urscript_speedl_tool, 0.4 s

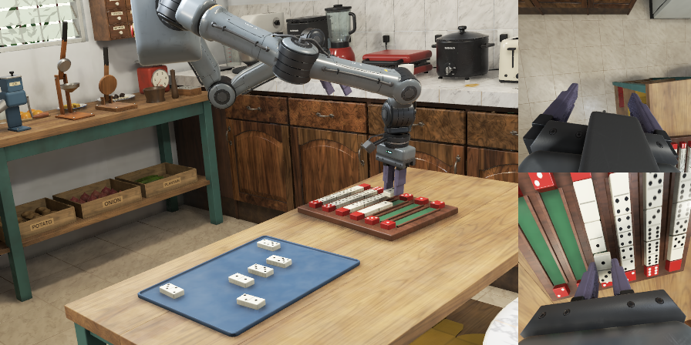R 315 550 1724, -7 99 8, -60 -10 79, 26. L 248 376 2356, 39 91 14, 49 -7 -87, 94. Base. Camera 1434, -2 27 96, 100 8 0

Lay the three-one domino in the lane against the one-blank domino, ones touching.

speedl(in_tool([-0.013, -0.003, 0.005, 0.00, -0.01, -0.03]), a=5) # right
rq_move(255) # right
speedl(in_tool([0.000, 0.000, 0.000, 0.00, 0.00, 0.00]), a=5) # left
rq_move(0) # left
set_base([0.000, 0.000, 0.000])
